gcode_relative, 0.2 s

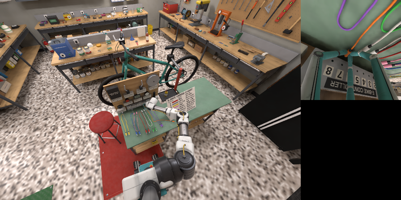R 733 -163 19, 41 28 -87, -30 94 16, 5, tips 0 -19 198, 3 1 200, -4 0 200. Base. Camera 13 -30 1166, 57 -17 -81, -30 -95 -1

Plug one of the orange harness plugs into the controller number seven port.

G91 G1 X0.2 Y-0.4 Z-0.2 A0.0 B0.0 C0.0 S16.1
